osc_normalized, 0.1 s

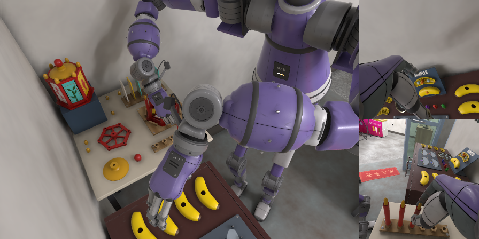R 295 -260 912, -27 21 -94, 60 80 0, 10, tips 15 29 124, 16 65 125, 6 43 74, -10 40 66. L 605 -7 1114, 0 0 -100, -100 0 0, 96, tips 15 12 123, 21 -106 124, 4 -106 125, -13 -107 122. Base. Camera 759 192 1632, -48 -46 -75, -61 79 -8

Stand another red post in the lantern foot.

[0.001, -0.008, -0.002, 0.000, 0.001, 0.014, 0.90, 0.000, 0.013, 0.000, 0.000, -0.013, 0.000, 0.000, 0.000, 0.000, 0.000, 0.000, 0.000, 0.000, 0.000, 0.000, 0.000, 0.000, 0.000, -1.00, 0.000, 0.000, 0.000, 0.000, 0.000, 0.000, 0.000, 0.000, 0.000, 0.000, 0.000, 0.000, 0.000, 0.000, 0.000]
